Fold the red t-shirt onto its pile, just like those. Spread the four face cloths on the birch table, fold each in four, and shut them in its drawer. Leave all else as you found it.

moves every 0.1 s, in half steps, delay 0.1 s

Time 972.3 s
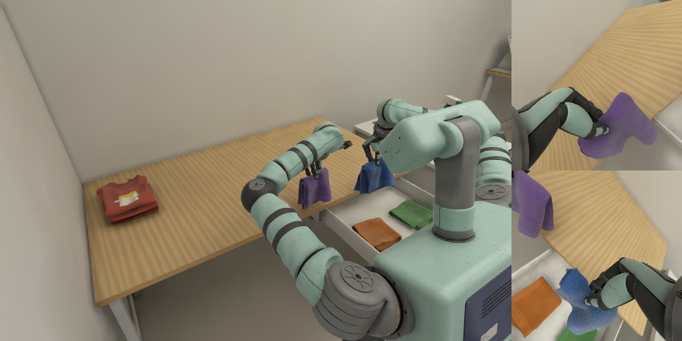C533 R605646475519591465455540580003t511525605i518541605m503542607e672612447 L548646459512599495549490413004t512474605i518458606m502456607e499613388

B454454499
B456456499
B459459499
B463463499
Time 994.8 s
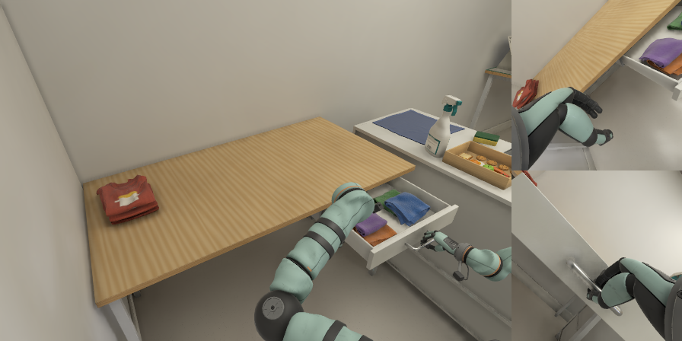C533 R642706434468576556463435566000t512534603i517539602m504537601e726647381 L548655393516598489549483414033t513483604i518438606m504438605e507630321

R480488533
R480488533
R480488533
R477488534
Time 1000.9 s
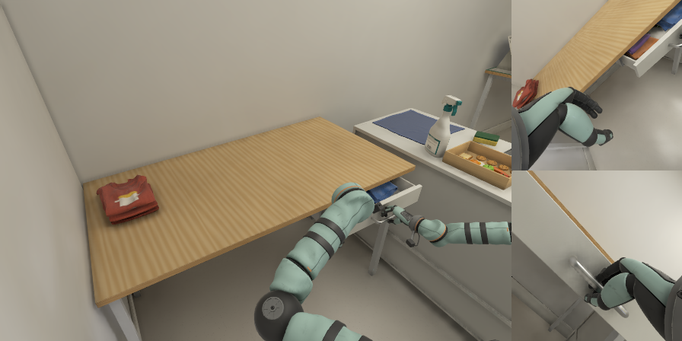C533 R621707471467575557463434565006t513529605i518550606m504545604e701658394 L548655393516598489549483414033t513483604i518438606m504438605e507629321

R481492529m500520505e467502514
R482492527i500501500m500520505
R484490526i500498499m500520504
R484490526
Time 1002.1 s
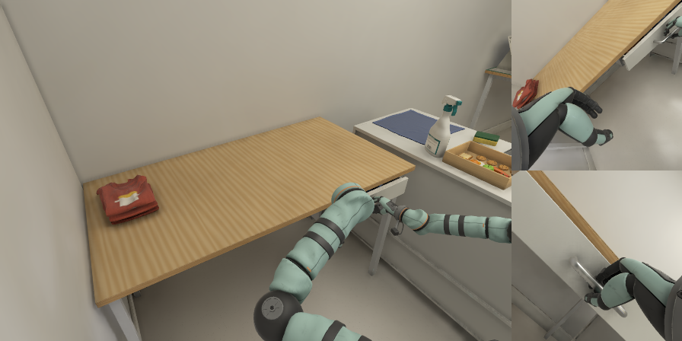C533 R614707484467575558463433565008t513529605i518550605m504550606e687660398 L548655393516598489549483414033t513483604i518438606m504438605e507629321

R497492503500500500500
hold
Rm499516503
R496492505
R494490511m499515503
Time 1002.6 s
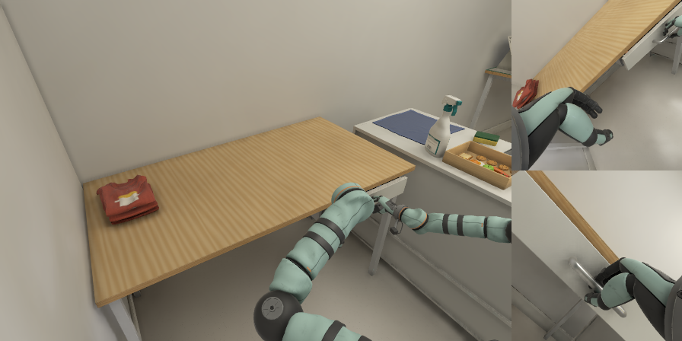C533 R613707485467575558463433565009t513529605i518550605m503551606e686660398 L548655393516598489549483414033t513483604i518438606m504438605e507629321

R493490512m499515503
R494490511m499515503
R495490509
R495492509m499514503
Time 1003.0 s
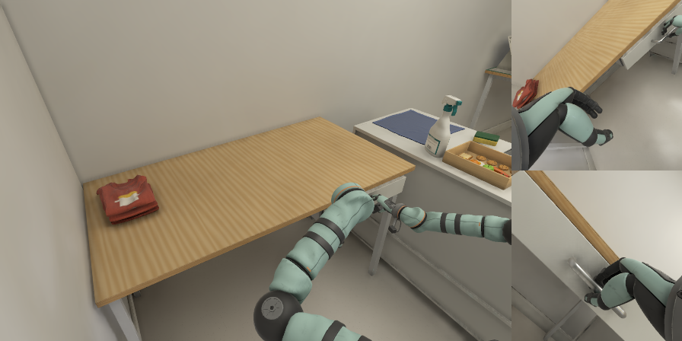C533 R612707486467575558463433565008t513529605i518550605m503550606e684660399 L548655393516598489549483414033t513483604i518438606m504438605e507630321

R494492511
R495492509
R495492509
R495492509
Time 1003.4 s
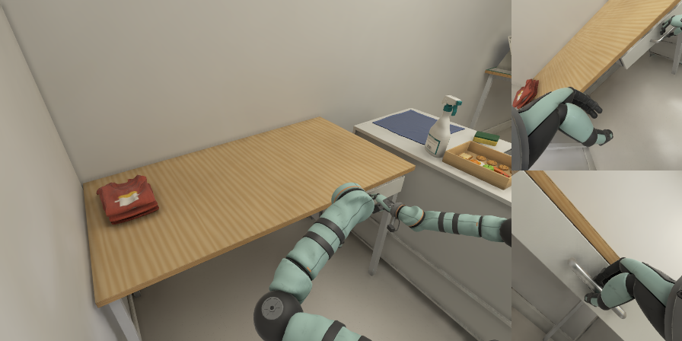C533 R611706488467575558463433565008t513529605i518550605m503550605e682660399 L548655393516598489549483414033t513483604i518438606m504438605e507630321

R495492509m500514503
R495492509
R495492509
R495492509
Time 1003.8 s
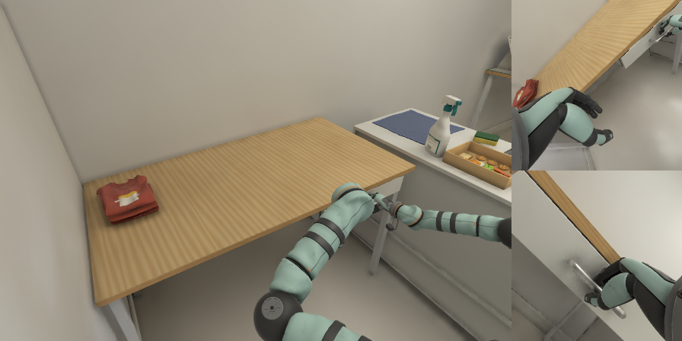C533 R611706489467575558463433565008t513529605i518550605m504550605e681661399 L548655393516598489549483414033t513483604i518438606m504438605e507630321

R495492509
R495492509m499514503e479494505
R495492509e477494504
R495492509500500500500m499514504e478498503
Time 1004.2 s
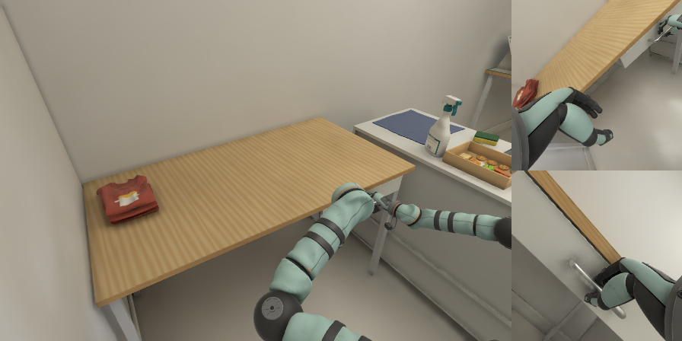C533 R610706491467574558463433565008t513529605i518550605m504548604e679660400 L548655392516598489549483414033t513483604i518438606m504438605e507629321

R495494509e478498503
R494494511m499517505e477498504
R491496512
R501498498500500500500t500503499m499520506
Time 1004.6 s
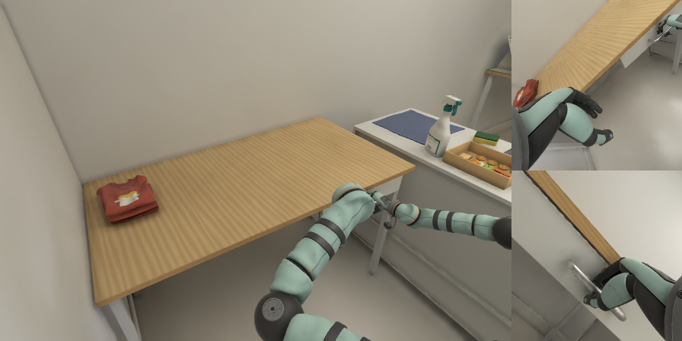C533 R610706491467574559464433564008t512526605i518550605m504545603e677660400 L548655392516598489549483414033t513483604i518438606m504438605e507630321

R501498498t500505499m499521506
Rm499519505
Rt500501500
Rm499519504
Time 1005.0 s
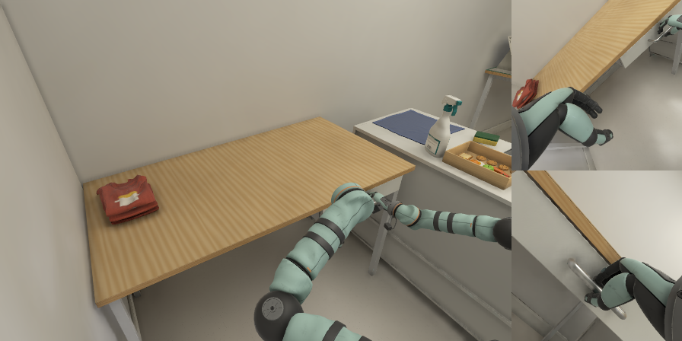C533 R610706491467573559464432564007t512529604i518550605m503548605e678661399 L548655392516598489549483414033t513483604i518438606m504438605e507630321

hold
Rt500499500i500502500m499521503
R499492502t501492500i500508500m499528502
R501490498t501486500i500512500m500531501
R501486496499500497500t500489500m500534500
R501484496m500534499
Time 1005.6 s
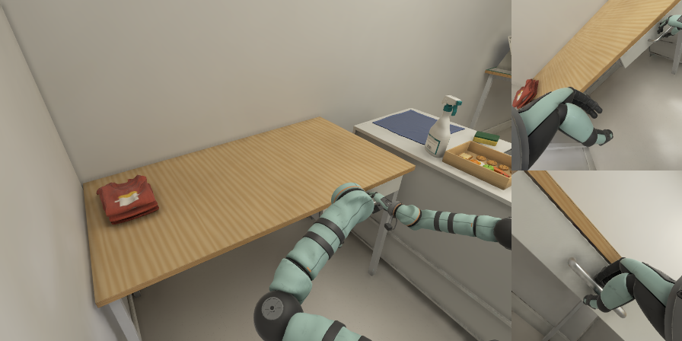C533 R610707490467574559464433565018t513523605i518556605m503552605e679661399 L548655393516598489549483415033t513483604i518438606m504438605e507630321

R501486496m500532499
R499488497m499529499
R498486499
R500486500m499522500
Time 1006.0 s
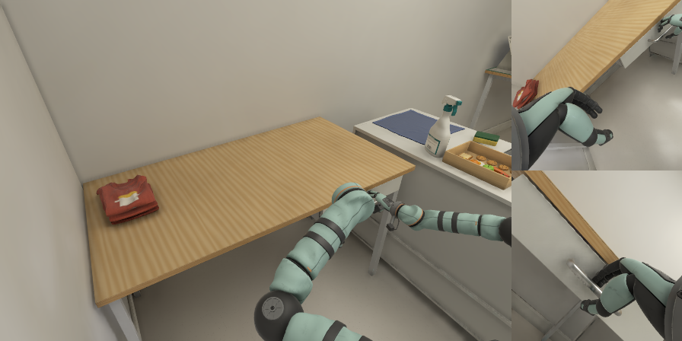C533 R611706488468574559464433565034t513517605i518562605m504566604e682660399 L548655393516598489549483414033t513483604i518438606m504438605e507629321

R500490500t500501500m500520500
Rm500517501
R497492501m500514501
Rm500512501
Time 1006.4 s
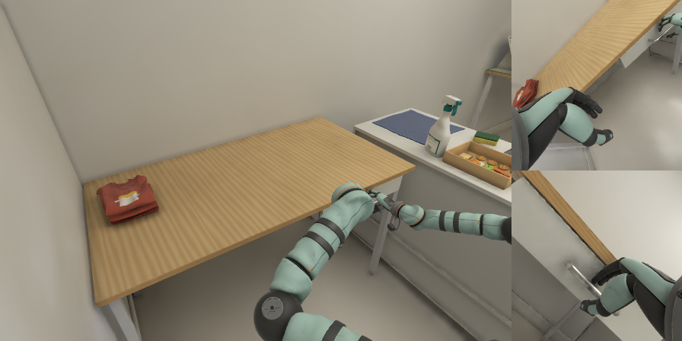C533 R612705488467574559464433565037t513517605i518562605m503570605e683659399 L548655393516598489549483414033t513483604i518438606m504438605e507629321

Rm500509501
Rm500507501
Rm500506501
Rm500505501
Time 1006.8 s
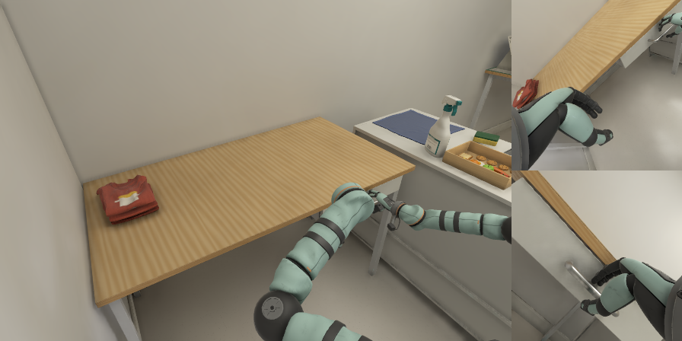C533 R612704488467574559464433565036t513517605i518562605m503569607e683659399 L548655393516598489549483414033t513483604i518438606m504438605e507629321

R499494502m500504500
R501486496m501502500
R506478489m501501500
R511470483498498499500m501499500
R513468477m500494499
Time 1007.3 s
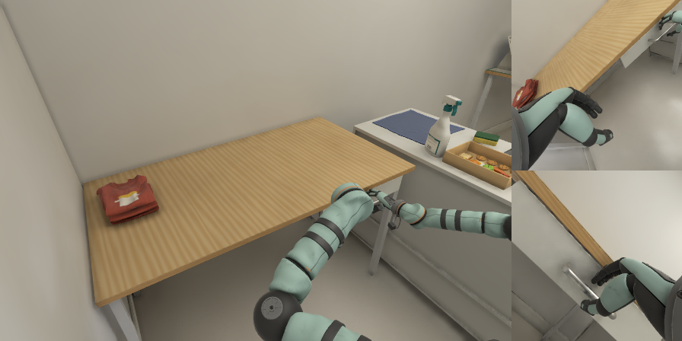C533 R612702487468574559464433565036t513517605i518562605m504570607e686657400 L548656393516598489549482415033t513483604i518438606m504438605e507629321

R516466474m500493499
R515464469498500499500m499494499
R514464467494500498500e531458507
R514466467491500495500
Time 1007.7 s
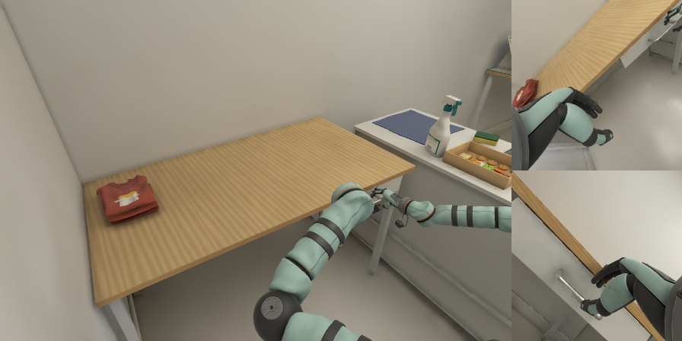C533 R615696482467575557463434565033t513517605i518562605m504564606e694652400 L548655393516598489549483414033t513483604i518438606m504438605e507629321

R510476478493500495500
hold
R501496498
hold
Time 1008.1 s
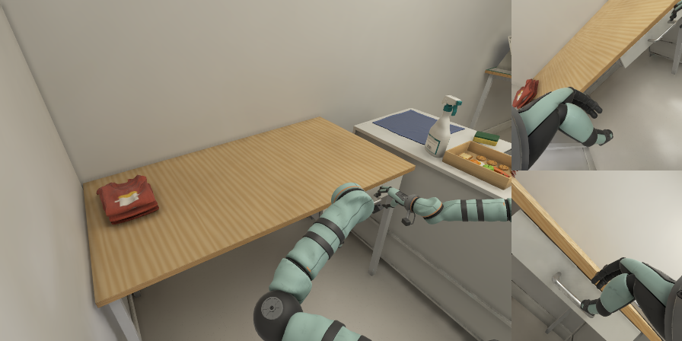C533 R617691477469578554461438568032t513517605i518562605m503562606e699644401 L548655393516598489549483414033t513483604i518438606m504438605e507629321

hold
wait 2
R501494496
hold
R501496498
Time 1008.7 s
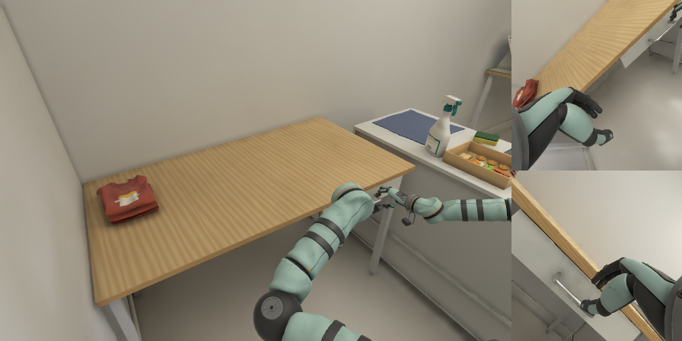C533 R617691477469578554461438568032t513517605i518562605m503562606e699644401 L548655393516598489549483414033t513483604i518438606m504438605e507629321

hold
hold
R505488487496500499500t500495500i500505500m500505500 L498498495t500505500i500495500m500495500
R509480476492500497500t500489500i500510500m500510500 L497498490502500501500t500511500i500489500m500489500
R510474467491500495500t500484500i500515500m500515500 L496498488503500503500t500516500i500484500m500485500
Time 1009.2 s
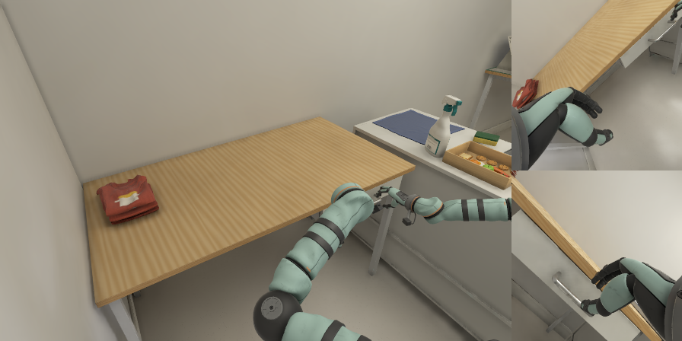C533 R618691476470579553461439569033t513517605i518563605m503563606e700643401 L548656393516598489549483414034t513484604i518438606m504437605e507630321

R511472464489500494500t500481500i500517500m500517500 L494498487t500518500i500482500m500482500
R512470460488500493500t500481499i500515500m500518500 L492498487501500503500t500518499i500485500m500482500
R513468458488498493500i500510499m501513499 L492500487i500490499m500487500
R514466454486498491500i500507498 L492500487504500501500t500507499i500494499
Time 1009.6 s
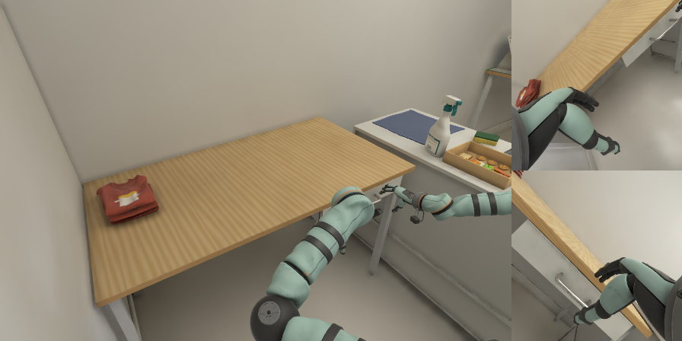C533 R621686469473584547459446574073t513496605i518582606m503582606e705635401 L547656390514599491549485414074t513504605i518417606m504418606e505630319

R515464452484500490500 L492500487503500503500
R516464450482500491500m500501500 L491500484503502503500
R514464450482500491500 L491500484503502503500
R514464450483500489500e506452494 L491498484
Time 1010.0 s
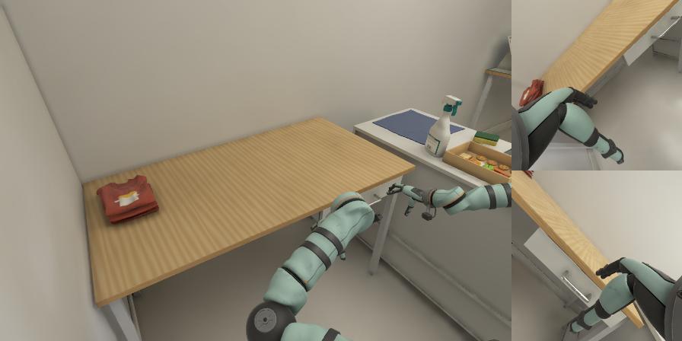C533 R624679458479591537455458579080t513490603i518585605m504589605e710624399 L545657388512599493549488414081t513510603i518413605m503411606e503630316

R513464452483500489500 L493500485501500503500
R513464453484500492500 L492500487503500503500
R512466455484500492500 L492500487
R511470459484500490500 L494498487504500501500
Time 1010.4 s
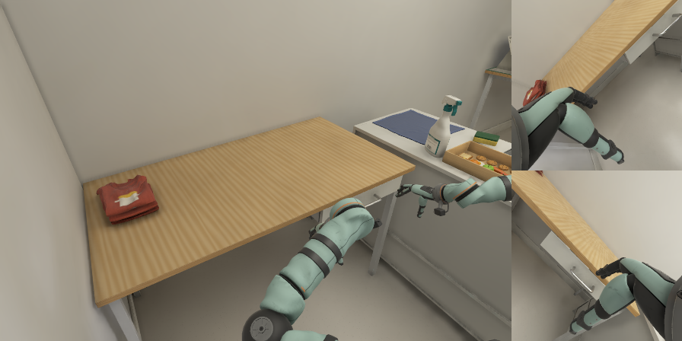C533 R628672447485596525453471583080t513490603i518585605m504590605e714614396 L543657385510599494549490413081t513510603i518413605m503411606e502631313

R509472463486500491500 L494500487503500503500
R508476467488500493500 L493500489
R508480473491500495500 L495498492
R504486484494500498500
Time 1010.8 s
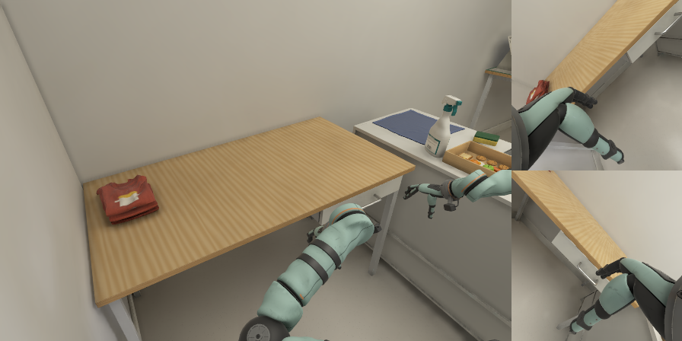C533 R630667439492599514452483586080t513490603i518586605m504590605e716609394 L541658383508600496549493413081t513510603i518413605m503411606e500631310

hold
hold
hold
L501498496502500501500
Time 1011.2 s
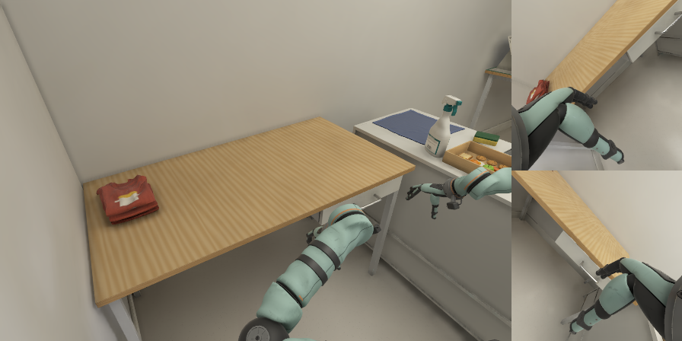C533 R631665437492599512452486586080t513490603i518586605m504590605e716608393 L541658382508600496549492413081t513510603i518413605m503411606e500631309

hold
hold
hold
hold
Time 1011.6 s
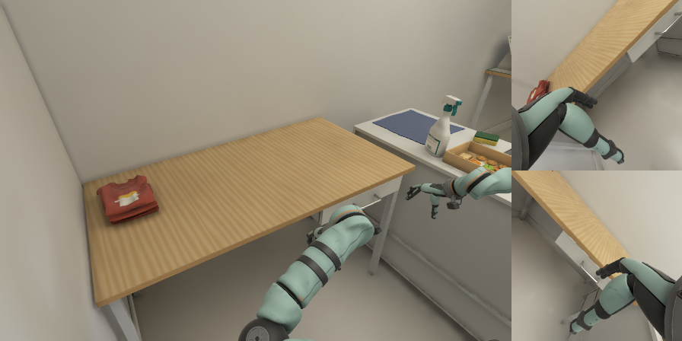C533 R631665437492599512452486586080t513490603i518586605m504590605e716608393 L541658382508600497549493413081t513510603i518413605m503411606e500631309

hold
hold
hold
hold
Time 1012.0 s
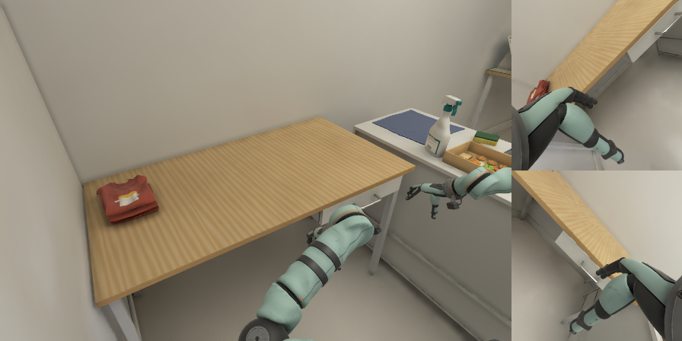C533 R631665437492599512452486586080t513490603i518586605m504590605e716608393 L541658382508600497549493413081t513510603i518413605m503411606e500631309

hold
hold
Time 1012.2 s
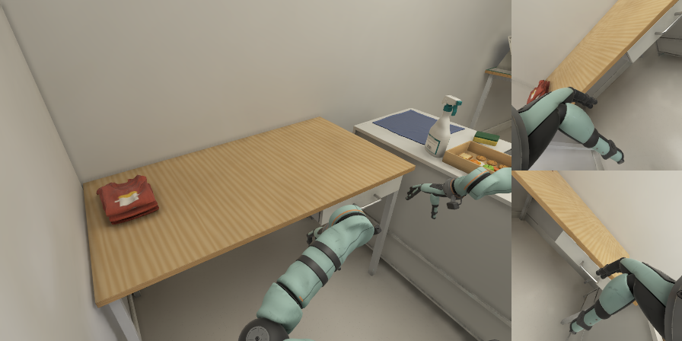C533 R631665437492599512452486586080t513490603i518586605m504590605e716608393 L541658382508600497549493413081t513510603i518413605m503411606e500631309

hold
hold
hold
hold
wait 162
done
